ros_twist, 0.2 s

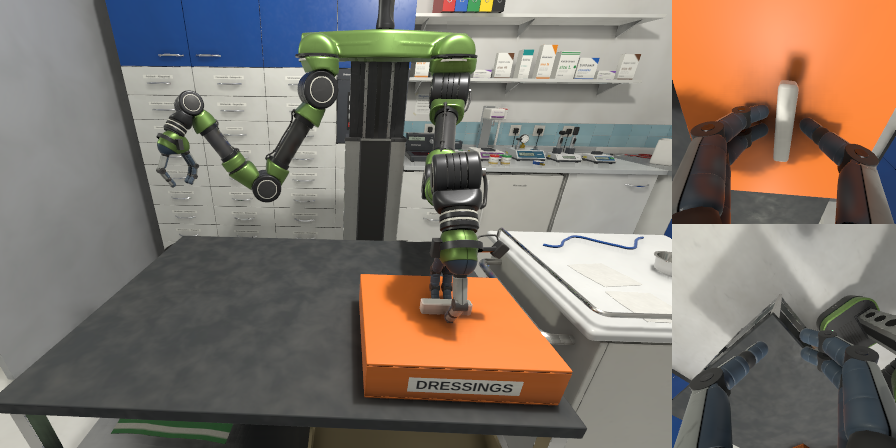R 280 -646 1061, 0 0 -100, -82 57 0, 35, tips 0 -26 145, 12 26 146, -12 26 147. L 748 68 971, -3 0 -100, 100 0 -3, 34, tips 0 26 145, 12 -25 147, -12 -25 147. Base. Camera 1202 -119 1318, -92 -3 -39, -4 100 1

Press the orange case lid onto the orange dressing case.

right_twist: {linear: {x: 0.000, y: 0.000, z: 0.000}, angular: {x: 0.00, y: 0.00, z: 0.00}}
right_gripper: {position: 0.035}
right_thumb: {thumb_x: 0.000, thumb_y: 0.000, thumb_z: 0.000}
right_index: {index_x: 0.000, index_y: 0.000, index_z: 0.000}
right_middle: {middle_x: 0.000, middle_y: 0.000, middle_z: 0.000}
left_twist: {linear: {x: 0.000, y: 0.000, z: 0.012}, angular: {x: 0.00, y: 0.00, z: 0.00}}
left_gripper: {position: 0.034}
left_thumb: {thumb_x: 0.000, thumb_y: 0.000, thumb_z: 0.000}
left_index: {index_x: 0.000, index_y: 0.000, index_z: 0.000}
left_middle: {middle_x: 0.000, middle_y: 0.000, middle_z: 0.000}
cmd_vel: {linear: {x: 0.000, y: 0.000}, angular: {z: 0.00}}
